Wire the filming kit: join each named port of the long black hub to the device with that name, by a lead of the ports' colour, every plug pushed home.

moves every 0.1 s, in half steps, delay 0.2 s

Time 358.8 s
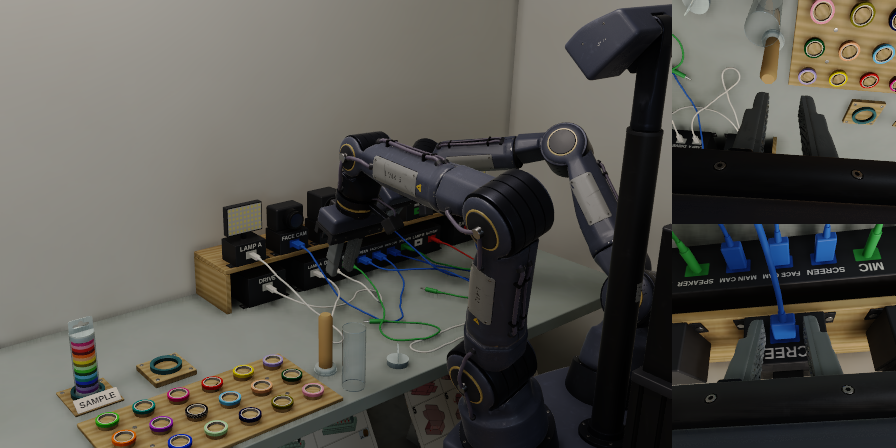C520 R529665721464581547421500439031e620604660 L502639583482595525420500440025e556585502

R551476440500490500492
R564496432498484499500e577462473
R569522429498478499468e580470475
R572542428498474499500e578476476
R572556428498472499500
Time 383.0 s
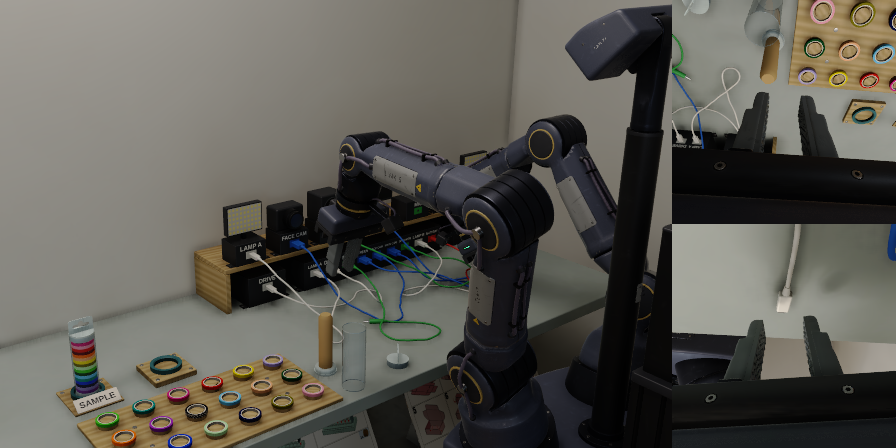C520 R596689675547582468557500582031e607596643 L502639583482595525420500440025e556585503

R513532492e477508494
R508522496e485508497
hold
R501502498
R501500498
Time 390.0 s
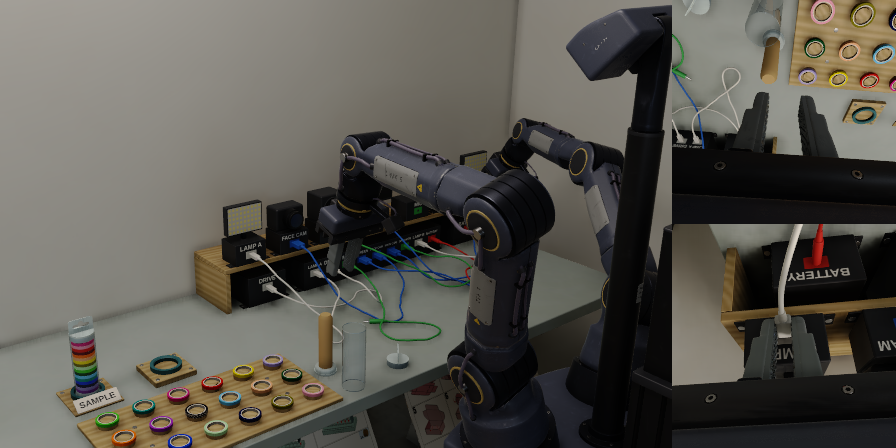C520 R600666777465582545421499439012e639618674 L502639583482595525420500440025e556585503

R488498514
hold
R488498514
hold
R488498514506500502500
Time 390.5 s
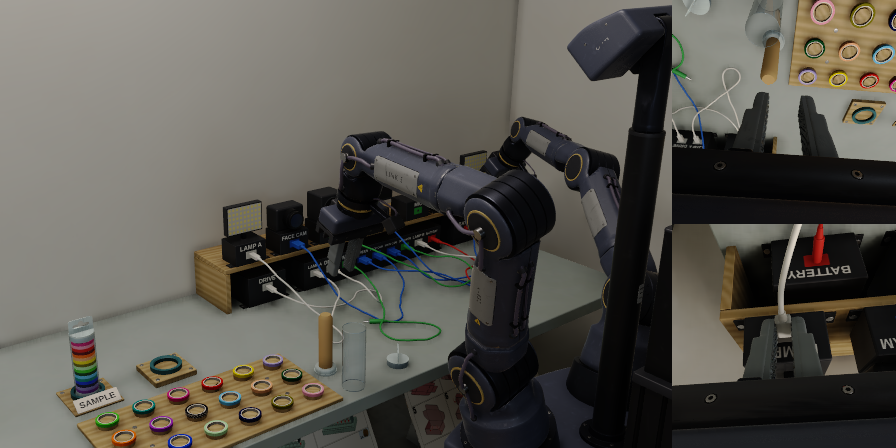C520 R600666777465583544421499439012e637621676 L503639582482595525420500440025e556585503

hold
R489500512
R493500507
R496498502
R499498497
R499498494
hold
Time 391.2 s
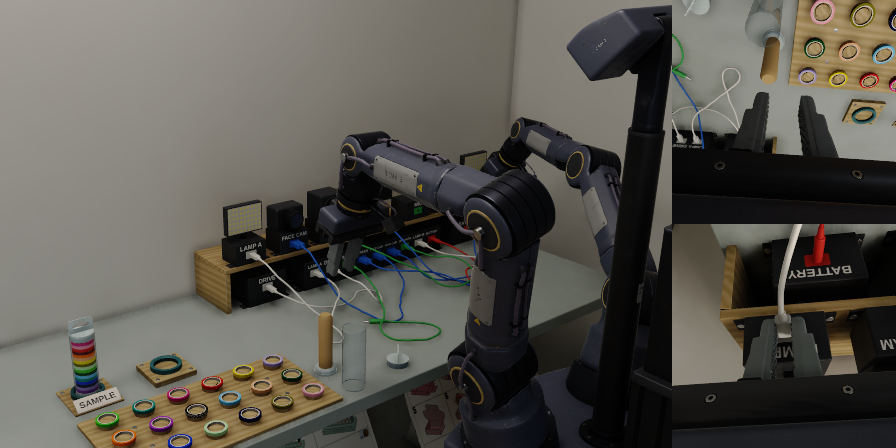C520 R600666777465582545421500439012e638618674 L502639583482595525420500440025e556586503

hold
R498498496499500502513
hold
hold
hold
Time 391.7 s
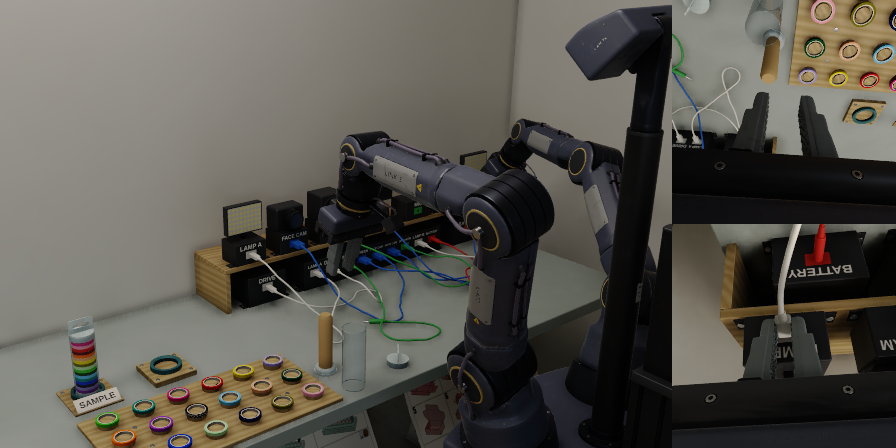C520 R600666777465582546420500439012e639617674 L502639583482595525420500440025e556586503

hold
hold
R502496497
R508488488
R513476477
R518464456498500496500
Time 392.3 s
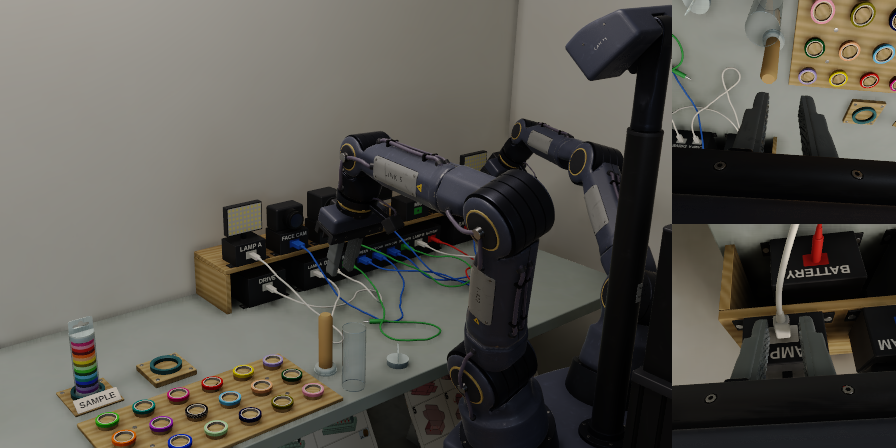C520 R600666777465582546421499439025e640616673 L502639583482595525420500440025e556586502

R514460434493500493500
R494470413485500487500
R469490403475500483500
R448512399472498478500
R437522401472498478500
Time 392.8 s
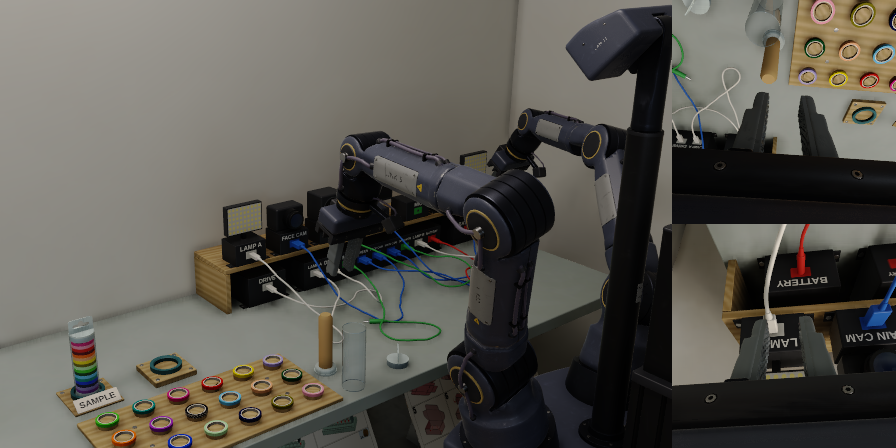C520 R601659761470587539421500439025e641602663 L502639583482595525420500440025e556586503

R431526399475496480500
R432526397478490482500
R432526397486484488500
R433524400492480494500
R434522398497478498500
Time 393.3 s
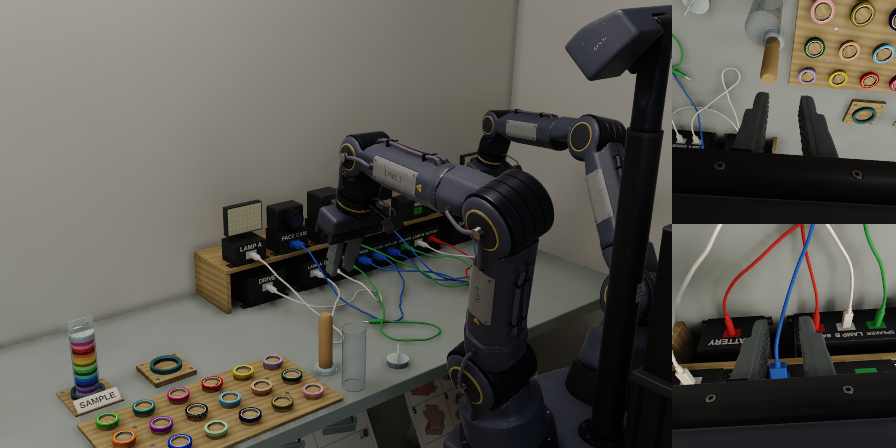C520 R584665735485597518424500435025e631597656 L502639583482595525420500440025e556586503

R434522398498476499500
R434522398500474500500
R434524398499474502500
R432524397499474502500
R432524397499474502500
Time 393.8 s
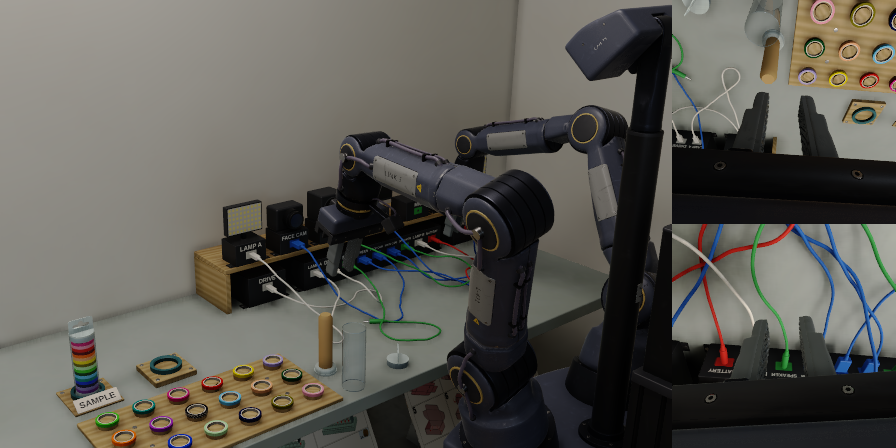C520 R567671709484598513439501420025e629591648 L502639583482595525420500440025e556586503

R432522397501474503500
R434522398503472507500
R434522396505468513500
R435522397506466519500
R437522398508464527500
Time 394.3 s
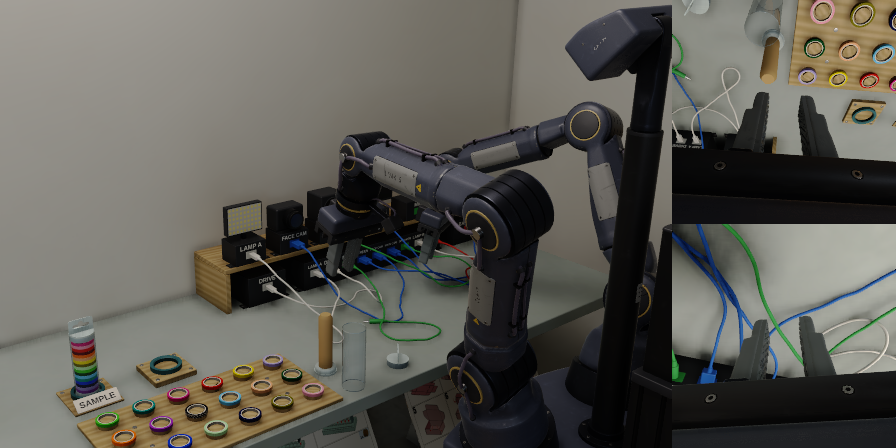C520 R549678683477597510461500408025e625589643 L502639583482595525420500440025e556586503

R437522401506460533500
R443518410505462535500
R449518419503466531500
R463514438500476524500
R477508460500484517500
